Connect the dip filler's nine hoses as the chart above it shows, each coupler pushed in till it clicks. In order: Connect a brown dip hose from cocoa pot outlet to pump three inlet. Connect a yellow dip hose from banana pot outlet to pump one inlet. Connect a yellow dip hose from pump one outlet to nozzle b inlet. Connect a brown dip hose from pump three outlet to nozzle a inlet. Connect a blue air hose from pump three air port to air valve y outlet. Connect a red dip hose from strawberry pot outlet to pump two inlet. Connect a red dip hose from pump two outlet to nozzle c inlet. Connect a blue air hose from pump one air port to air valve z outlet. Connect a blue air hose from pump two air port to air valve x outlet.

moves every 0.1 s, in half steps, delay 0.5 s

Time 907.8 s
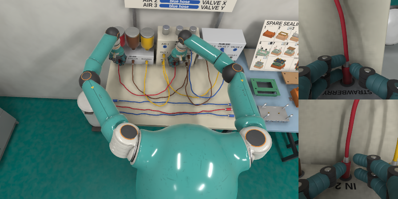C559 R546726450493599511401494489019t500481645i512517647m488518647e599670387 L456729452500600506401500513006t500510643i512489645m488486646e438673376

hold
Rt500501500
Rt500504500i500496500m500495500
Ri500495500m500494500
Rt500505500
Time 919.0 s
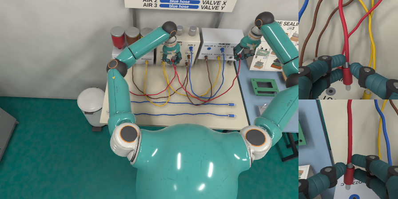C559 R628690432500600504401500511007t500489643i512512645m488513646e655653363 L538705434518598504402519494006t500510644i512488646m488486646e467667388

R500526507502496499500 L504510509
R501510502 Lm500512495
Re500492500
hold
hold
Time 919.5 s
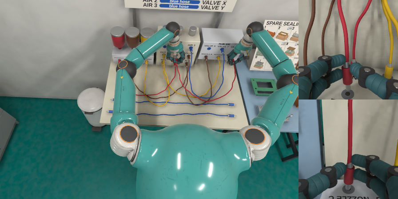C559 R629710440500600504400500494007t500489643i512512645m488513646e652663368 L544712442521598503403521510006t500511644i512488646m488486647e478670389

R500500503503496500500 L499502506503504500500
R500500507504494499500t500517491i500485494m500483493 L499502513503506500500t500485493i500512495m500514494
R500500510503494500500t500518491m500482493 L499502516500504500500
R501498512i500484494 L500500514
R500498514500500500500i500484493m500482492 L500500514
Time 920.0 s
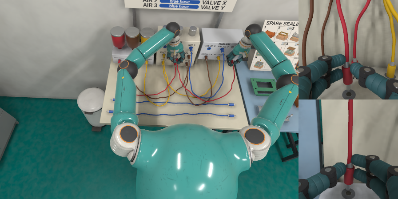C559 R629711440500600504400500493007t500489643i512512645m488513646e652663368 L544713442521598503403521511007t500511644i512488646m488486647e479670389

R500498514t500519491 L500500514
R499500508
Rt500519490m500481492 L499500506t500482491i500514494m500516493
Lt500480490i500516493m500518492
Lt500478488i500518492m500520491
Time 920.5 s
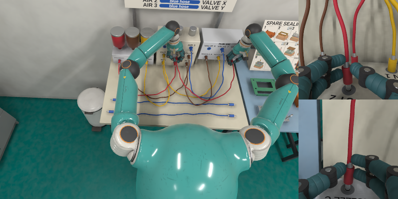C559 R629711443500600506400500490006t500489643i512511645m488513646e651663369 L544713446521598503403521514006t500511644i512488646m488486647e482669390

R499500506t500522488i500481491m500479490 L500500507t500476486i500520490m500522489
R500500517503500500500t500524486i500480490m500478489 L500500517506500501500t500475485i500521490m500523489
R500500527m500477489 L500498527510500500500i500522489
R501500526503500500500 L500498527t500475485m500524489
R500500524 L498500528
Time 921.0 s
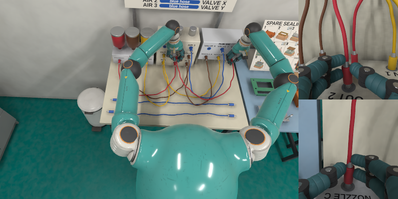C559 R629711444500600506400500490006t500489643i512511645m488513646e650663370 L544713447521598503403521514006t500510644i512488646m488486647e483669390

hold
R499502516 L502504516
R499500506 L500502507
R499500496 L502502499
R499500496 L502502499
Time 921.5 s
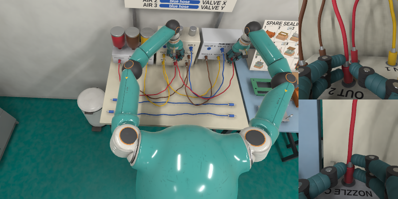C559 R629711446500600507400500490006t500490643i512511645m488513646e647663372 L543713449521598506403520515005t500510644i512489646m488487647e485668389

R499500498500500500500 L500502500
R499500498 L500502500
hold
Rt500523487 Li500521490m500523489
Rt500515492i500487494m500485493 L500500500t500483491i500513494m500515493
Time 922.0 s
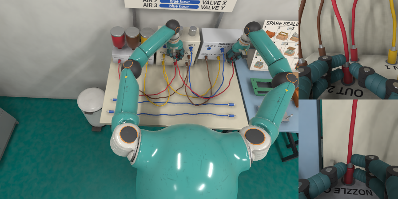C559 R629711446500600508400501490006t500490643i512511645m488513646e648663371 L543713449521598507403520515005t500510644i512489646m488487647e483669390

R500498500t500499499i500501499m500499498 Lt500501498i500499498m500501497
Rt500487502i500511501m500509500 Lt500513502i500489501m500491500
R500494497t500486502i500512501m500511500 L498494497t500515502i500487501m500489500
R501470487t500485503i500512501m500511501 L491470487t500515502i500488501m500489501e480482500
R499448474500504500500t500494501i500505500m500506500 L480448472500496500500t500507501i500494501m500495501e462472498
R496454454498516501500m500501500 L460450455497484500500t500501500i500499500
R493474439498530501500t500502500i500499500 L441468441496470501500
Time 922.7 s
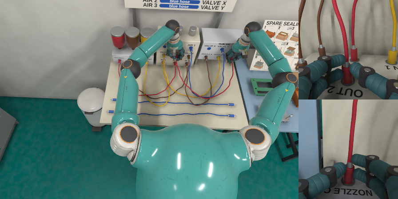C559 R629711446500600507400501490009t500488643i512513646m488514646e649663371 L543713449521598507403520515008t500511643i512488646m488486646e483669390

R492496437498536501500 L433490440494464502500m500501500
R491502440498538501500t500501500 L434498442494462502500
R492508444498538501500 L436506445492462503500
R492508447498538501500 L436508448492462503500
R493508449497538502500e524490468 L435508450492462503500
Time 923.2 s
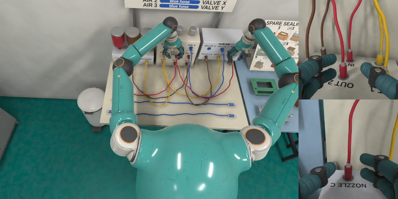C559 R629702439500600507400500498033t500474645i512524646m488524646e652659367 L537704442521598508402520507033t500526646i512476647m488476647e474665389

R491508450497540502500 L434510452494462502500e432498470
R491508450498538501500 L436510452494462502500
R491506450498538501500 L436508452494462502500
R493508449500538503500 L435512450492462503500
R493508449500538503500 L435512450492462503500
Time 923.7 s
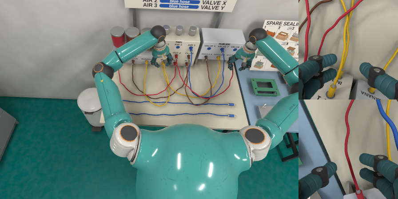C559 R626704422502600507407500536031t500475645i512523646m488523646e663658356 L518704425514598510407517468031t500525646i512476647m488476647e449667382

R494510450498538501500 L436512452494462502500
R491512453498538501500 L436514455495464503500
R490516455498538501500 L435518458495464503500
R493522459498538501500 L438522461494462502500
R493528463497538502500 L437528464494462502500
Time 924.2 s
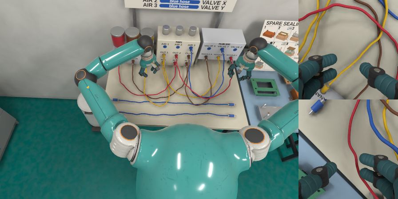C559 R624706409503600506425498567031t500475645i512523646m488523646e668656347 L501707412508599510424513437031t500525646i512476647m488476647e432667372

R494532465498538501500 L437534467494462502500
R493536466498538501500 L436536469494462502500
R493536466498538501500 L436536469494462502500
R493536466498538501500 L436536469495462503500
R491534467498538501500 L436536469495464503500
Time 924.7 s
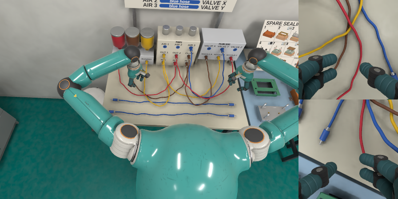C559 R622710398503600504450498587031t500475645i512523646m488523646e671655342 L485711401504600508447509416031t500525646i512476647m488476647e421666361

R492534469498536501500 L439534473494464502500
R495530472500532500500 L445530475494468502500
R497520482500520500500 L467518484497480502500
R498506494
L500500500
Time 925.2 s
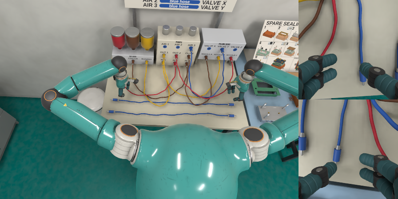C559 R620719389503600502483499599031t500475645i512523646m488523646e673656338 L468721392499600504480504402031t500525646i512476647m488476647e410663346

hold
R500504500t500504500i500496500m500496500 L500504500500502500500t500496500i500504500m500505500
R504526502t500505500i500495500 L500526500500506500500t500495500i500505500m500506500
R507548503500502500500t500505500m500496500 L500548500500510500500t500495500i500505500
R504548502t500501500i500499500m500500501 L500550503500508500500t500498499i500502499m500502499e499512506
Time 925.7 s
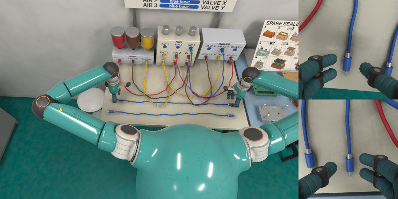C559 R619724384503600501503499600031t500475645i512523646m488523646e674657336 L459726388497600501498501400031t500525646i512476647m488476647e407659336

R501534502t500506498i500496499m500496499 L498534501t500491497i500507498m500507498
R500518500t500502500i500498500m500497500 L500516500t500497499i500503499m500503499
Rt500506498i500496499m500495498 Lt500491497i500507498m500508498
Rt500512496i500490498m500491497 Lt500487495i500510497m500511496
Rt500518492i500485495m500487495 Lt500491497i500507498m500507497
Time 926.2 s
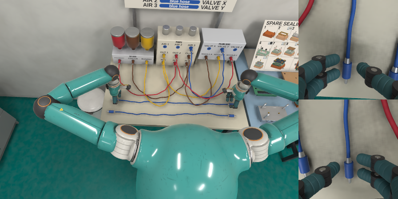C559 R620732384503600501503499600022t500480645i512519646m488520646e674660337 L459734388497600501493500400021t500520645i512481647m488482647e407662337

Rm500488496 Lt500493498i500505499m500507498
Rt500514494i500489497m500487496 Lt500487495i500509497m500512496
R500504497i500489496 Lt500486494i500510496
R498486497 L502488499t500485494i500511496m500513495
R495462496t500514494i500488496 L505462497m500514495
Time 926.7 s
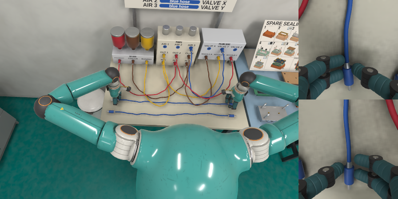C559 R620733385503600501503498600009t500488643i512514644m488515645e674660337 L459735388497600501493501400008t500512642i512488644m488487645e407662337

R493434490m500486495 L506432488
R494418475 L506416474
R495412462t500515493i500487495 L505410459500502500500t500485493i500512495m500515494
R496412456498498501500 L503408453
R500416473498488501500 L515412470502512499500
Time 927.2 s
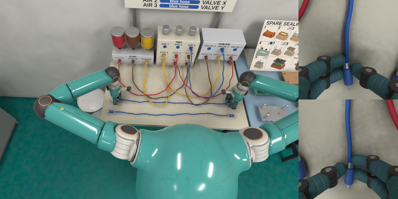C559 R620732384503600501503499600007t500489643i512512645m488514645e674660337 L459733388497600501493501400007t500511643i512488645m488487645e407662337

R503422498500476500500 L530418493502524499500
R506438525499468498500t500516492m500485494 L541436520500530497500
R507454541499464498500e490496527 L547454538502534496500
R507464547500462500500 L547464545502536496500e527518572
R507464547500462500500 L547464545503536498500e530512570
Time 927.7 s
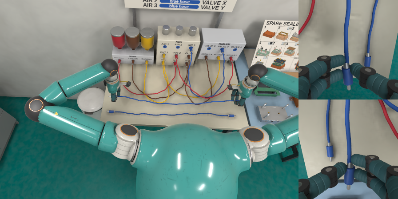C559 R618709376503600501502499600006t500489643i512512645m488514646e675651330 L461710380497600502491502400007t500511643i512488645m488487646e406651330

R509464547502464499500 L547462545505536497500e534512569
R509466547502464499500 L547466545505536497500e537514565
R508468549502464499500 L545468546505536497500e540508560
R508468549502462499500 L547468545503536498500e543490553
R508474549502462499500 L548474547505534497500e543484546
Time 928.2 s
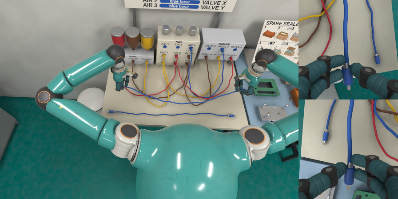C559 R620695384503600502471499596006t500490643i512512646m488514646e673649333 L472695387501600504462505407007t500511643i512488645m488487646e410654342

R509482547499464498500 L552482549505534497500e540490543
R509490550500464500500 L553490550505536497500e545488542
R510496552502462499500 L556496551506536498500e546492541
R512504551502462499500 L559502551505536497500
R510506552502464499500 L560504553505536497500
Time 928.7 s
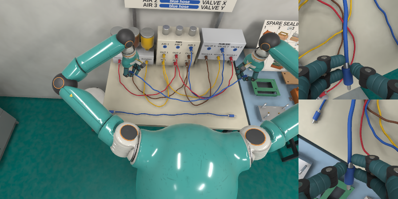C559 R622686399502600504438499578006t500490643i512512646m488514646e669649344 L486686401507600507432509427007t500511643i512488645m488487646e423654361

R511508553502464499500 L558508554505534497500
R510506552502464499500 L558506554505534497500
R510504552502462499500 L560506553505536497500
R510504552502462499500 L559506551505536497500
R510508552502464499500 L556510554507536495500
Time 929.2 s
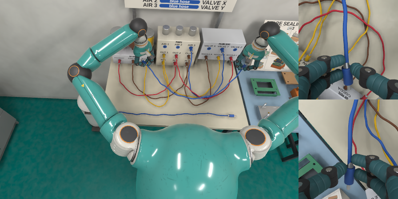C559 R624685411502600504417499555006t500490643i512512646m488514646e665651351 L500685414512599507414514451007t500511643i512488645m488487646e433654371

R508514553502464499500 L553516553507534495500
R507522551502466499500 L543526550506532498500
R507528547502468499500 L531536547506530498500
R505530538502474499500 L520538538503524498500
R503526528502482499500 L511534529503518498500
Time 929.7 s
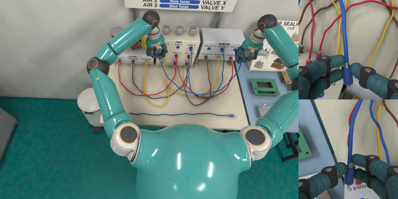C559 R627687425501600505403500524006t500490643i512512646m488514646e659653359 L516687428517598505403518483007t500511643i512488645m488487646e450656381

R500516517502490499500 L506520518502510499500
hold
hold
L499500498503500500500
hold
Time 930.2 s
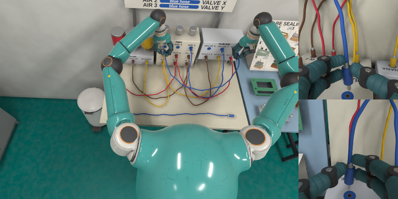C559 R629693437500600505400500497006t500490643i512512646m488514646e653657366 L525695440521598503403520509007t500511643i512488645m488487646e463660387

L500500500500500500500
hold
Rt500517491i500485493m500483493 Lt500484492i500514495m500517494
R501500509500496500500t500519490i500483492m500482492 L499500508500504500500t500482491i500515494m500518493
R503502518498492501500 L500500520500510500500t500481490m500518492
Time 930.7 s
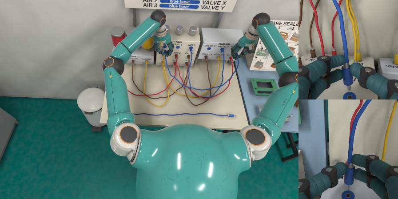C559 R629695439500600506400501494006t500490643i512512646m488514646e651658368 L525697442521598504403520513007t500511643i512488645m488487646e464661387

R502502520 L499502523i500516493m500519492
R502500516500498500500 L500502517t500484493i500513495m500516494
R500498514t500519490 L499498513500500500500t500487495i500510496m500513495
R500498514 L499498513
R500500510 L500500510t500486494i500511495m500514494
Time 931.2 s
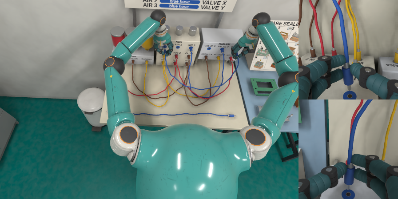C559 R629695440500600506400500492006t500490643i512512646m488514646e651658368 L525697443521598503403521515006t500511643i512489645m488487646e465661387

Lt500485493i500512495m500516494
L501500504t500482491i500514494m500517493
L501500504500500500500t500480490i500516493m500519492
Lt500479489i500517492m500520491
R501500504t500521488i500482491m500480491 Lt500478487i500519491m500522490
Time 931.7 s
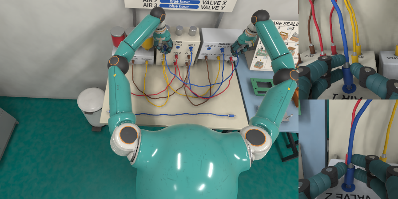C559 R629695444500600505400500490006t500490643i512512646m488514646e646658371 L525697447521598502404521517007t500511644i512488646m488487647e470660388

R500500514t500523486i500480490m500478490 L500502514t500476486i500521490m500524489
R500500527 L501500526503500500500t500475485m500524488
R500500527i500480490 L501500526
R500500524 L500502524
hold
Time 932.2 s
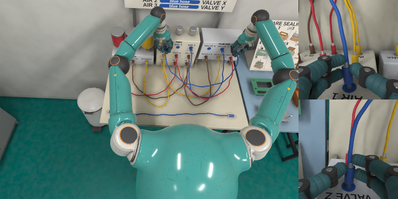C559 R629695444500600505400500490006t500490643i512512646m488514646e646658371 L525697447521598502404521517006t500511644i512488646m488487647e470660388

hold
R499502513 L501502509
R501504504 L502502499
R500504503 L500504497
Lt500476487m500523489
